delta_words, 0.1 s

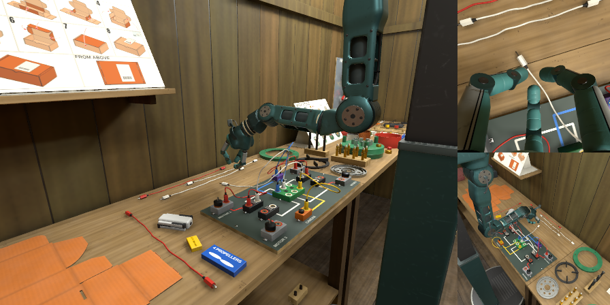R 11 291 917, -22 88 42, 97 23 2, 19, tips 0 -18 153, 15 9 152, -15 9 152. Base. Camera 396, -1 27 96, 100 3 0

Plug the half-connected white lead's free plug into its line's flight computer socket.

R left 4 down 21 near 1 tipnear 11 cw 10 tipleft 6 close 1i500500500m500500500 B500500500
